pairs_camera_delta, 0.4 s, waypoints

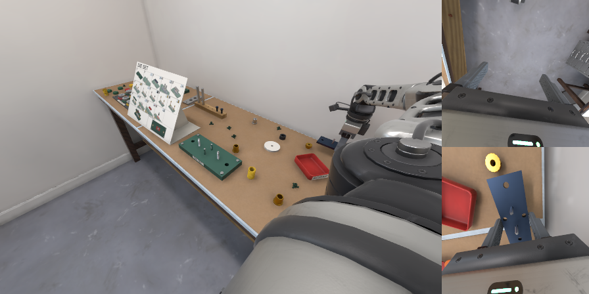R 481 -6 663, 0 77 64, 68 -47 56, 54. L -424 52 130, 0 76 64, -70 46 -55, 110. Base. Head -46 40. Camera 1267, 0 -76 -64

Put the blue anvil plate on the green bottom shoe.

R: position x=-136 y=-30 z=-21 rotation rx=+0.3 ry=-0.2 rz=+0.2 grip=-10 | L: position x=+0 y=+0 z=+0 rotation rx=+0.1 ry=+0.0 rz=+0.0 | base forward=+0 left=+0 turn_left=+0.0 | head pan=+0.1 tilt=+0.0
